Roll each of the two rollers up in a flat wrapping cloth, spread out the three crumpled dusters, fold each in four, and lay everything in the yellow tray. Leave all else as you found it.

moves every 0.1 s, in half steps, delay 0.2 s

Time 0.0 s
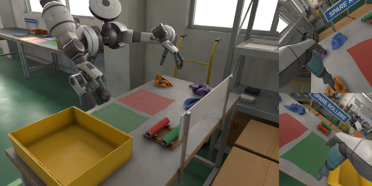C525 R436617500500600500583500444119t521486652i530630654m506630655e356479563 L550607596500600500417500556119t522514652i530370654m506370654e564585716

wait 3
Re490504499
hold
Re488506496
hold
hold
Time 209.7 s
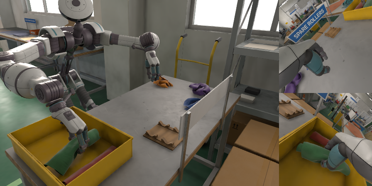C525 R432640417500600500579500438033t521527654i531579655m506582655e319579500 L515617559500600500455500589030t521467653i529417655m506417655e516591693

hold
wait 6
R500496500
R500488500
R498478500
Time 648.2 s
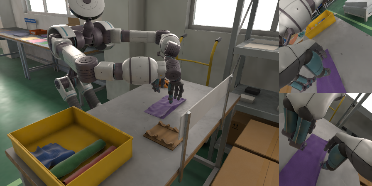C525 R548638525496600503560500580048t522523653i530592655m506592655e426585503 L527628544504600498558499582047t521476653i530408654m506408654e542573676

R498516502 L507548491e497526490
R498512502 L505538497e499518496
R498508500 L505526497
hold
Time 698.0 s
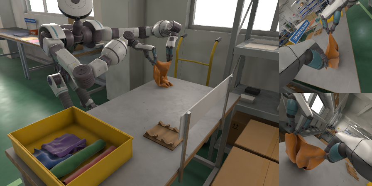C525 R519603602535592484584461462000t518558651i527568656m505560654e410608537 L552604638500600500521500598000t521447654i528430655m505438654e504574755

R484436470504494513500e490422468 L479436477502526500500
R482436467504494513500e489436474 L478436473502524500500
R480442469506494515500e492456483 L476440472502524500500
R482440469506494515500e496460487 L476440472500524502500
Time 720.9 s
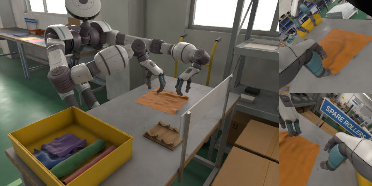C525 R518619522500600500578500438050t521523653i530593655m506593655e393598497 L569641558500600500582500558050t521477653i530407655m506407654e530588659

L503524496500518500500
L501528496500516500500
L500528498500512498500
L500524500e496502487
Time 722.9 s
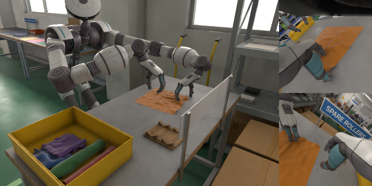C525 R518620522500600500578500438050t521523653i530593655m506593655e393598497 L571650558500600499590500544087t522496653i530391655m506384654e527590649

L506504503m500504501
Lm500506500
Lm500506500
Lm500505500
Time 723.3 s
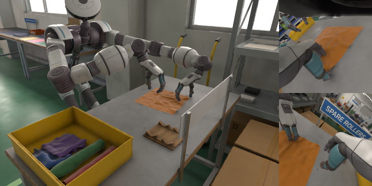C525 R517619522500600500578500438050t521523653i530593655m506593655e393598497 L572650558500600499590501544083t522493653i530392655m506386654e527590649

Lt499500500m500504500
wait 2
Lm500501501
hold
L500494500
L500480500
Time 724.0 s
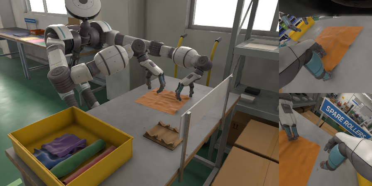C525 R517620522500600500578500438050t521523653i530593655m506593655e393598497 L572650558500600499590500544080t521492653i530392655m506393654e527590649

L499468504502494500500m500499500
L497462510502484500500
L496466518500476500500
L493474521498470500500e525496582
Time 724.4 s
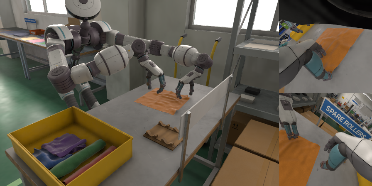C525 R518620522500600500578500438050t521523653i530593655m506593655e393598497 L572647559500600500589500545080t521492653i530392655m506393655e527588650

L493482521498466500500
L491482521500466502500
L491482521500466502500
L491482521498466502500
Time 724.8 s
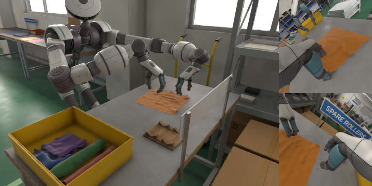C525 R518620522500600500578500438050t521523653i530593655m506593655e393598497 L571641563501600500576499565080t521492653i530392655m506392655e531587665

L491482521498466502500
L491480521498468502500
L491480521500468500500e505484563
L493482521500466500500
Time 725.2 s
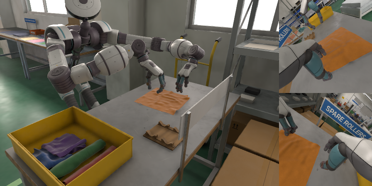C525 R518620522500600500578500438050t521523653i530593655m506593655e393598497 L569637567500600500558500581080t521492653i530392655m506392655e533588681

L493480521498466500500
L491482523498466502500
L493484519500470502500
L494486517500474500500
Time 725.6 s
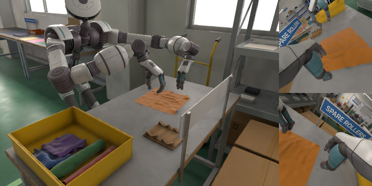C525 R518620522500600500578500438050t521523653i530593655m506593655e393598497 L567633571500600500537500593080t521492653i530392655m506392655e534585694

L494490511500480500500
L497492508500486500500
L499496504
L500498502
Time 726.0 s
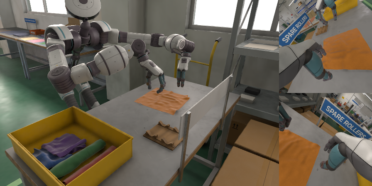C525 R518620522500600500578500438050t521523653i530593655m506593655e393598497 L566630575500600500520500598080t521492653i530392655m506392655e533583703

hold
hold
R500504502 L498502500500494500500i500501500m500501500
R501510504500498500500 L496502501500486500500t500497500i500504500m500504500
R501518508 L492504503500480500500t500493500i500508500m500508500e497492524
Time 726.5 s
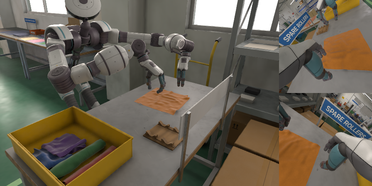C525 R518620522500600500578500438050t521523653i530593655m506593655e393598497 L566630575500600500518500598080t521492653i530392655m506392655e533583704

R503522510 L491506505500474500500t500490500i500510500m500510500e496490528
R502526512500498500500 L489508505500470500500t500489500i500511500m500510500e496490526
R502528512 L487510504500468500500t500491500i500505500m500505500e496492526
R502530512500498500500 L487510504500466500500t500498500i500504500m500504500e497492524
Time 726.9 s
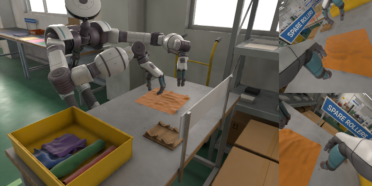C525 R518623524500600500579500439050t521523653i530593655m506593655e393600498 L564631576500600500501500600063t521484653i530401655m506401655e532581707

R503530510500498500500 L489508505500466500500t500498500
R503526510500498500500 L490506503498468500500i500502500
R502526512e500508502 L489508505500468498500t501492499i500506499m500503499
R502528512500498500500 L487510504500466498500t500500499i500501500m500500499
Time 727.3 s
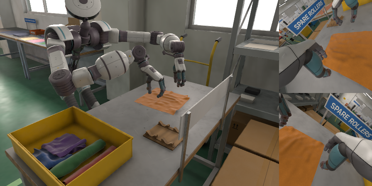C525 R518629526500600500580500440050t521523653i530593655m506593655e393603498 L561632576499600500477500597052t521479653i530407655m506407655e532580712

R502530512 L487508504500466500500t500501500i500498500m500499500
R503530510500498500500 L488508502500468500500
R503528508 L490508503500468500500
R503528508 L488510502500466500500e501498496
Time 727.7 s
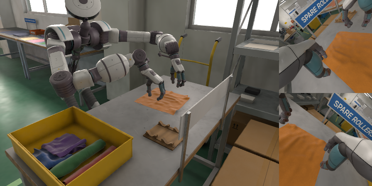C525 R519635529500600500581500441050t521523653i530593655m506593655e393605499 L559634577500600500455500589049t522477653i530407654m506407654e531580714

R501530508 L485514504500466500500e501498494
R501530508500498500500 L486522502500468498500
R501532506 L483534504502468500500
R501530504 L484540502502468500500
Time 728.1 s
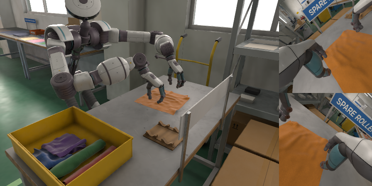C525 R519640530500600500581500441050t521523653i530593655m506593655e393608500 L557636578500600499437500578051t521478653i530406654m506407655e531580714

R502530502 L486544502500470500500
R500528502 L490544501500482498500
R500522502 L494538501500492498500
R500516500 L498530502e501504496
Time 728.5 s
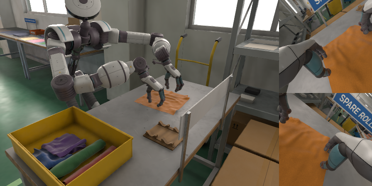C525 R520648531500600500581500442050t521523653i530593655m506593655e392611501 L553645578500600499420500560051t521478653i530406654m506407655e532584711

R500510500e498498498 L500520500e501500496
R500506500 L500510500
L500506500
Rm500501500
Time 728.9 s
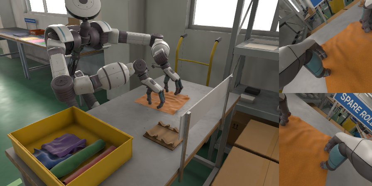C525 R519650531500600499581499442050t521523653i529593655m506593654e392613501 L553650578500600500419501558051t521478653i530407654m506407654e532586710

Ri501500500 Li500501500
Rt500504500i501498500m500499500 Lt500498500m500502500
Rt500506500i500495500m500495500 Lt500495500i500504500m500505500
hold
Rt500505500i500495500m500495500 Lt500495500i500504500m500505500
Rt500504500i500494500m500496500 Lt500495500i500504500m500505500
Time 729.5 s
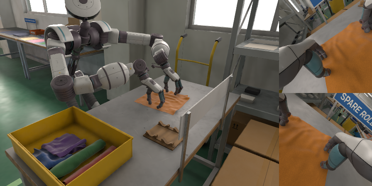C525 R519650531500600500581499442046t521525653i530592655m506591654e392612501 L553650578500600500419500558048t521477653i530408654m506409654e532586710

Rt500504500i500494500m500496500 Lt500495500i500504500m500505500
Rt500505500i500494500m500496500 Lt500495500i500504500m500505500
Rt500505500i500494500m500496500 L502506498500500500500t500494500i500504500m500505500
Rt500506500i500494500m500496501 Lt500494499i500504500m500505500
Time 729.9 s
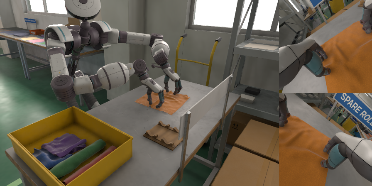C525 R519650532500600500581500442035t521529654i530585655m506585654e392612501 L552650578500600500419500558039t521473654i530413654m506415654e532586710

Rt500506500i500494500m500496501 Lt500493499i500504500m500505500
Rt500506500i500494500m500495500 Lt500494500i500504500m500505500
Rt500507500i500494500m500494500 L502506500i500504500m500505500
Rt500507500i500494500m500494500 Lt500496500i500504500m500505500
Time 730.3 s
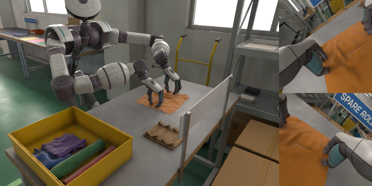C525 R519650532500600500581500442026t521534654i530579655m506581655e392612501 L553650578500600500419500558030t521469653i530418654m506421654e532586710

Rt500508499i500494500m500494500 Lt500494500i500504500m500505500
Rt500508499i500493500m500494500 Lt500494500i500504501m500505500
Rt500507499i500493499m500494499 Lt500493500i500504501m500505500
Rt500505500i500493499m500494500 Lt500492499i500505500m500505500
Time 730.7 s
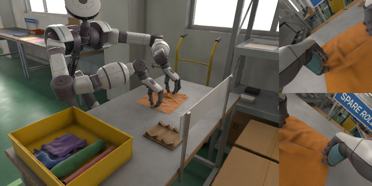C525 R519650532500600500581500442012t521540654i530571655m506574655e392612501 L552650578500600500419500558020t521465654i530423654m506427655e532586710

Rt500505500i500494499m500495500 Lt500493500i500507500m500506500
Rt500502500m500495500 Lt500493499i500507499m500506499
Rt500504499i500496499m500499500 Lt500493500i500507500m500506500
Rt501515495i499490496m500496498 Lt500493500i500506500
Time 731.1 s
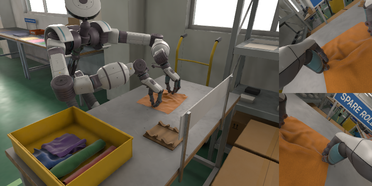C525 R519650532500600500581500442000t521546654i530565655m506566655e392612501 L553650578500600500419500558006t521458654i530430655m506434655e532586710

Rt503525491i499483493m500493496 Lt500492499i500506499
Rt504532487i499478490m501491495 Lt500490498m500501499
Lt501489497i500507498m500503498
Lt503478493i499513495m500506497
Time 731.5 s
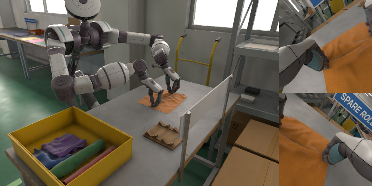C525 R519650532500600500581500442000t521547654i530564655m506562654e392612501 L553650578500600500419500558000t521455655i530436655m506439655e532586710

Lt504470488i499518492m501509495
Lt505468486i499520491m501509495
hold
hold
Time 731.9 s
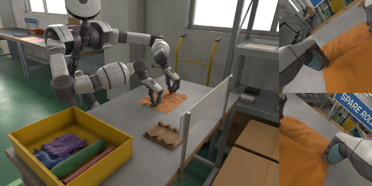C525 R519650532500600500581500442000t520548653i527564655m506562654e392612501 L553650578500600500419500558000t519450654i529439654m506442654e532586710

hold
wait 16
R500502498 L502500500
R500494498 L502494500
R500486498 L502486500
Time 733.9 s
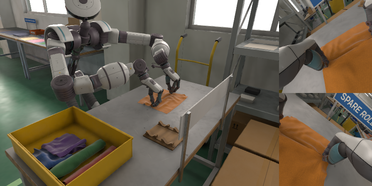C525 R519650532500600500581500442000t520548653i527564655m506562654e392612501 L553650578500600500419500558000t519449653i529439654m506442654e532586710

R498476500 L500476500
R498474502 L498474502
R498476502 L498478502
R500484502 L500484502
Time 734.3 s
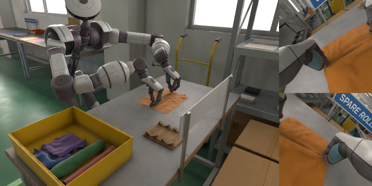C525 R519647531500600500581500442000t520548653i527565655m506562654e392611501 L553646578500600500419500558000t519449653i529439654m506442654e532585710

R500490500 L500490500
R500496500 L500496498t502500500i501497500m500494501
L500498498
hold
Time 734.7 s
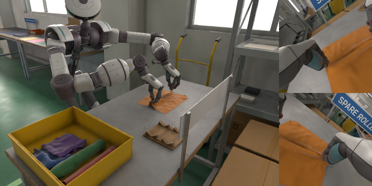C525 R519643532500600500581500442000t520548653i527565655m506562654e392610501 L553644579500600500419500558000t519449653i529439654m506442654e532584710

Lt503490497i500506498m500501499
Lt503488496i500508497
Lt502494498i500504498m500501499
Lt502498500i500501499m500499500
Lm501500500
Lt501498499
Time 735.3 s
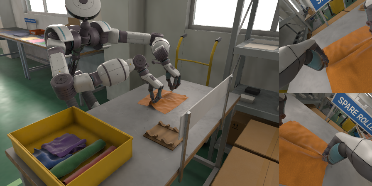C525 R519643532500600500581500442000t520548653i527565655m506562654e393610501 L553643578500600500419500558000t520448653i530436655m505437654e532584710

Lm500501500
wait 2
Lt501500500i500499500m500498500
L498500500t501512501i500488501m500487501
L498500498t502520501i501477501m500481501
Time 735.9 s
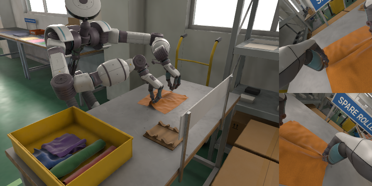C525 R519643532500600500581500442000t520548653i527565655m506562654e393610501 L553643578500600500419500558000t520448653i530435654m506436654e532584710

L496500497t501527500i500476500m500479500
L496502497i500483499m500485499
L496502497m500489499
Lt500503500i499498500m500494500
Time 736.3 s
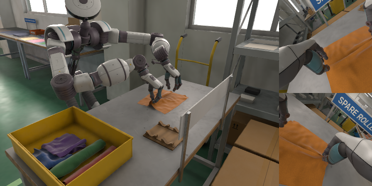C525 R519643532500600500581500442000t520548653i527565655m506562654e393610501 L552643578500600500419500558031t521467654i531414655m506418655e532584710

L497500495500502500500
hold
L497500495
hold
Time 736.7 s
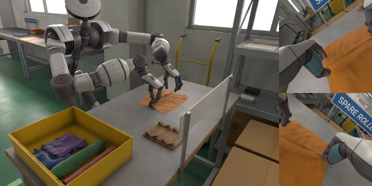C525 R519643532500600500581500442000t520548653i527565655m506562654e393610501 L552644577500600500419500559050t521478653i530407655m506407654e532584709

L496502497
L496502497
hold
L498500498
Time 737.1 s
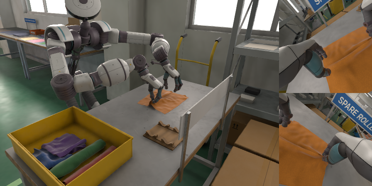C525 R519643532500600500581500442000t520548653i527565655m506562654e393610501 L551644577500600500419500559050t521478653i530407655m506407654e532584709

hold
hold
hold
L500506500
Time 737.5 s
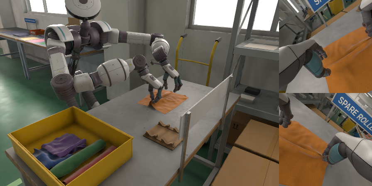C525 R519643532500600500581500442000t520548653i527565655m506562654e393610501 L551644576500600500419500559050t521478653i530407655m506407654e532584708

L500512500
L500518500
L500522500e500502498
L500522500
L500520500
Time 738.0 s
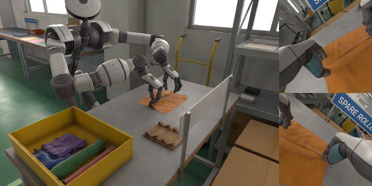C525 R519643532500600500581500442000t520548653i527565655m506562654e393610501 L551646576500600500419500559050t521478653i530407655m506407654e532585708

L500516500
L500512500
hold
hold
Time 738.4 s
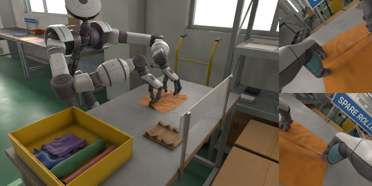C525 R519643532500600500581500442000t520548653i527565655m506562654e393610501 L551650576500600500419500559050t521478653i530407655m506407654e532586708

hold
Li501499500
hold
Lt500503500i501496500m500496501
Lt500507500i500492500m501491501
Lt500512500i500488500m501486501
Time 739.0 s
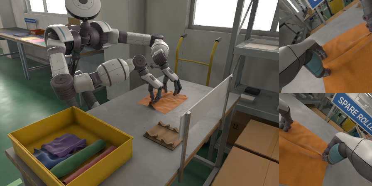C525 R519643532500600500581500442000t520548653i527565655m506562654e393610501 L551650576500600499419501559050t521478653i530407655m506407654e532587708

Lt500512500i500485499m500483500
Lt500507500i500492500m500485500
Lt500502500i500499500m500490500
hold
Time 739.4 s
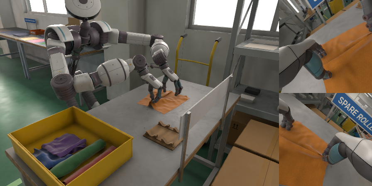C525 R519643532500600500581500442000t520548653i527565655m506562654e393610501 L551650576501600499419501559077t521490653i530392654m506393654e532587708

Lt500498500i499501500m500496500
Lt501493500i499503500m500502500
Lt501489500i500506501m500505501
Lt501486499i500508500m500507500
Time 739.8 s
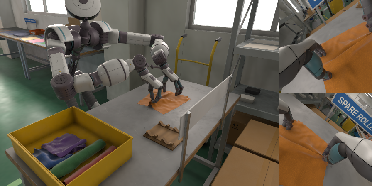C525 R519643532500600500581500442000t520548653i527565655m506562654e393610501 L551650576501600499419501559080t521490653i530393654m506386654e532587708

Lt500490499m500506500
Li500504499m500506500
Lt500499500m500505501
Lt500501500i500502500
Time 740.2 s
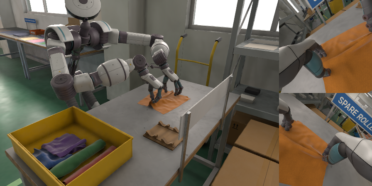C525 R519643532500600500581500442000t520548653i527565655m506562654e393610501 L551650576501600499419501559059t522476652i530400654m506393654e532587708

Lm500503501
Lt500508501i500498501m499504501
Lt500511501i500494501m499500501
Lt500512500i500492500m500496500
Lm500494500
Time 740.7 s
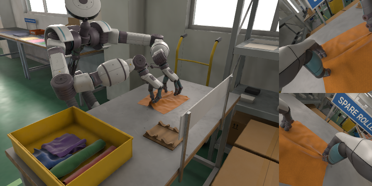C525 R519643532500600500581500442000t520548653i527565655m506562654e393610501 L551650576501600499419501559057t522477652i530402654m506397654e532587708

L500506500t500504500m500494500
hold
Lm500496501
Lm500497501
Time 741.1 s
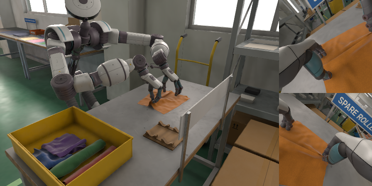C525 R519643532500600500581500442000t520548653i527565655m506562654e393610501 L551650576501600499419501559075t521490653i530394655m506395654e532587708

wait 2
L500500500m500498501
L500494502
L500488500m500499501
L500486500m500501500
L500490500m500502499
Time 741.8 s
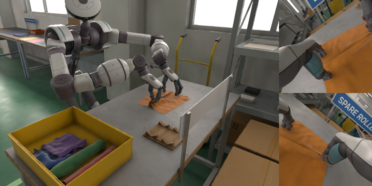C525 R519643532500600500581500442000t520548653i527565655m506562654e393610501 L550650576500600500419501559077t521491653i530394655m506392655e532586708

hold
Lm500501500
hold
L500500500t500498500i500502500m500502500
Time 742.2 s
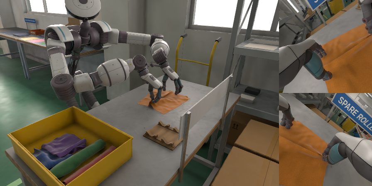C525 R519643532500600500581500442000t520548653i527565655m506562653e393610501 L550648576500600500419500559077t522491653i530394655m506393654e532586708

Lt500495500i500505500m500505500
L498498502t500491500i500508500m500508500
L497498504t500490500i500510500m500510500
L497498506t500489500i500506500m500510500
L495498505t500494500i500504500m500502500
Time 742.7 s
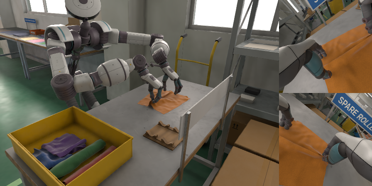C525 R519643532500600500581500442000t520548653i527565655m506562653e393610501 L550648577500600500419500559063t522484653i530401655m506400655e532586708

L495498505t500502500i500501500m500501500
L495500503t500501500i500504500m500503500
L497500504i500501500m500501500
L497500504t500488498i500507499m500503499
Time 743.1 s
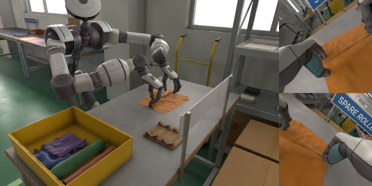C525 R519643532500600500581500442000t520548653i527565655m506562653e393610501 L549647578500600500419500559053t522479653i530406655m506405655e532586709

Lt500499500i500501500m500501500
Lt500499500i500501500
Lt500503501i500498501
Li500499500
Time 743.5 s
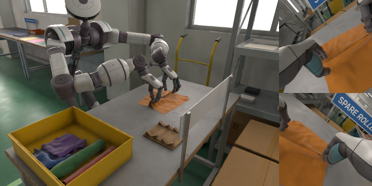C525 R519643532500600500581500442000t520548653i527565655m506562653e393610501 L549647578500600500419500559044t522474653i530410654m506408654e532586710

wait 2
L500504500
L500510500
L500514500
L500516500
L500514500
